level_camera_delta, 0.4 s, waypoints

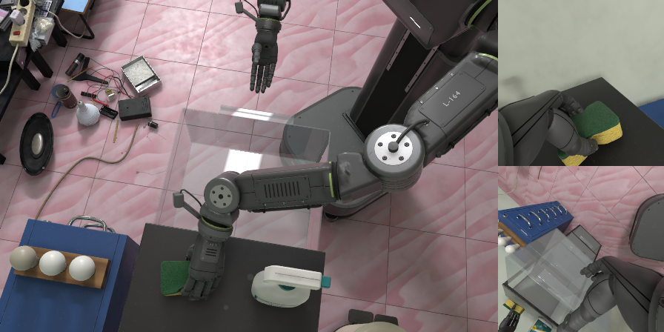R 33 936 597, -16 -13 -98, -2 99 -13, 81, tips 13 -10 103, 18 85 105, 4 89 105, -11 90 102, -23 85 87. L -104 886 105, -40 89 -23, -3 24 97, 47, tips 14 -11 105, 18 -70 106, 3 -72 105, -11 -71 102, -23 -71 92. Camera 1804, 2 93 36, 100 -2 0

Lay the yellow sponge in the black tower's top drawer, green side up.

R500499501500500500500t500500500i500504498m500500500r500500500l499503498 L500464500500500500486t499498500i500502500m500503500r500506500l500504500
